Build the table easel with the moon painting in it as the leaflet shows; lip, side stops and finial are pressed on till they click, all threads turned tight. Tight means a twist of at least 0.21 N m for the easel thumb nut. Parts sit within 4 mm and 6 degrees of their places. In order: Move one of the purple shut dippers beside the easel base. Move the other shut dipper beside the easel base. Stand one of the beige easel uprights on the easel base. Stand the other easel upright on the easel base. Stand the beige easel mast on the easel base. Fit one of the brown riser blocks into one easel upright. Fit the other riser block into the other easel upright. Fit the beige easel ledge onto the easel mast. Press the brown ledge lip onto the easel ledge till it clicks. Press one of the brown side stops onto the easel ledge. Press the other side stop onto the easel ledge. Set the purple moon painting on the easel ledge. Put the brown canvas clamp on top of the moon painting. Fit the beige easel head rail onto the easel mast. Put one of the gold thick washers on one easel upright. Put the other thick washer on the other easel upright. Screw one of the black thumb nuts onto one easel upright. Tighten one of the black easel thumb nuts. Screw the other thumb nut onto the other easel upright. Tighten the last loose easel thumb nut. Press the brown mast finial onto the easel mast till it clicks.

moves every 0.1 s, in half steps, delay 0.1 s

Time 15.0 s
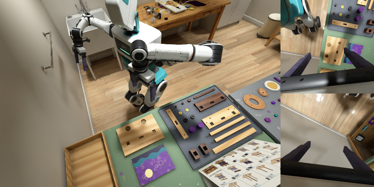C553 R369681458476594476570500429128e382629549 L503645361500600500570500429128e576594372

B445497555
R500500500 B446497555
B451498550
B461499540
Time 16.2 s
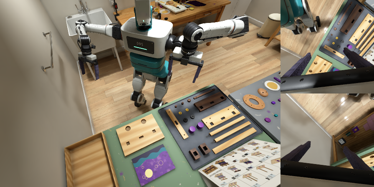C553 R392681417486594468591500459128e370628506 L552645376500600500591500459128e616595412

B548503553
B538502541
B524501526
hold
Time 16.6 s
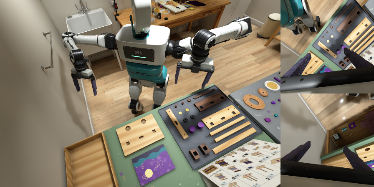C553 R395681386490594468596500471128e361628471 L559645366500600500596500472128e618595411

R499498507 L499498504
hold
hold
hold
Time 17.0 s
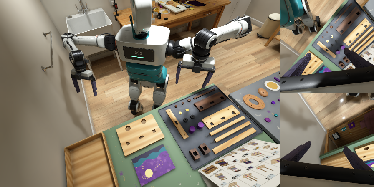C553 R395681387490594467596500471128e362629472 L559645367500600500596500472128e618595411

hold
hold
hold
L497502500502498501500
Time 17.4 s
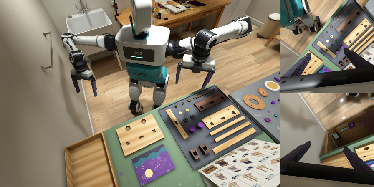C553 R395681387490594467596500471128e362629472 L559645367500600500596500472128e618595411

L493504502502494504500
L486506501502490510500
L477508502505484515500e506506505
L470510504509478521500e506508508
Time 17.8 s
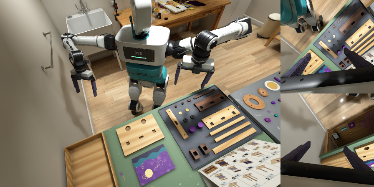C553 R395681387490594467596500471128e362629472 L556646367493600503598507479128e618596411

L462508504510470525500e510514506
L455508503514464530500e512518505
L449504501518460534500e513520506
L443500498524454537500e513522506
